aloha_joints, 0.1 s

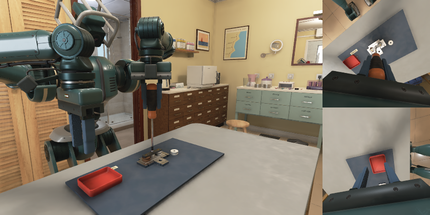R joints 107 46 -100 85 -78 93 -51, 516 -264 123, 0 0 -100, -100 -1 0, 45. L joints 115 -3 -104 58 -61 91 11, 509 -50 180, 1 -1 -100, 72 69 1, 29. Torso joints 331. Base. Camera 905 -434 279, -67 72 -19, 73 68 0
[2.006, -0.049, -1.821, 1.006, -1.070, 1.580, 0.198, 0.26, 1.865, 0.798, -1.743, 1.490, -1.370, 1.629, -0.898, 0.41, 0.331, 0.000, 0.000, 0.000]

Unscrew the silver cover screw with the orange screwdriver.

[2.038, -0.063, -1.895, 1.012, -1.004, 1.540, 0.707, 0.00, 1.864, 0.796, -1.743, 1.486, -1.369, 1.630, -0.901, 0.41, 0.331, 0.000, 0.000, 0.000]
